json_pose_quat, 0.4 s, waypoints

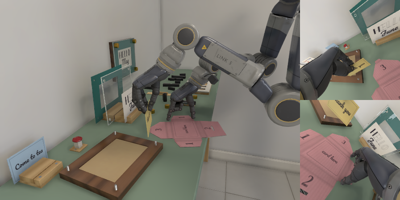R 440 44 839, 1 1 -100, 88 48 1, 59, tips 15 -3 125, 15 98 126, 6 43 72, -10 40 63, -22 40 56. L 498 240 952, 1 -1 -100, -96 -27 -1, 0, tips 15 -40 125, 22 -51 126, 4 -53 124, -12 -52 122, -27 -49 109. Base. Camera 256 795 1201, 36 -86 -35, -93 -37 -4
{"right": {"position": [0.440, 0.044, 0.839], "rotation": [0.002, 0.509, 0.860, 0.005], "gripper": 0.059, "thumb": [0.015, -0.003, 0.125], "index": [0.015, 0.098, 0.126], "middle": [0.006, 0.043, 0.072], "ring": [-0.010, 0.040, 0.063], "little": [-0.022, 0.040, 0.056]}, "left": {"position": [0.498, 0.240, 0.952], "rotation": [0.001, 0.796, -0.605, 0.009], "gripper": 0.000, "thumb": [0.015, -0.040, 0.125], "index": [0.022, -0.051, 0.126], "middle": [0.004, -0.053, 0.124], "ring": [-0.012, -0.052, 0.122], "little": [-0.027, -0.049, 0.109]}, "base": [0.000, 0.000, 0.000]}

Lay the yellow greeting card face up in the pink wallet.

{"right": {"position": [0.444, 0.003, 0.872], "rotation": [0.000, 0.464, 0.886, 0.004], "gripper": 0.034, "thumb": [0.015, 0.014, 0.111], "index": [0.016, 0.078, 0.107], "middle": [0.006, 0.043, 0.074], "ring": [-0.010, 0.040, 0.066], "little": [-0.021, 0.039, 0.059]}, "left": {"position": [0.452, 0.180, 0.949], "rotation": [0.019, 0.816, -0.578, -0.006], "thumb": [0.016, -0.053, 0.120], "index": [0.021, -0.045, 0.124], "middle": [0.004, -0.052, 0.124], "ring": [-0.012, -0.050, 0.121], "little": [-0.027, -0.048, 0.109]}}
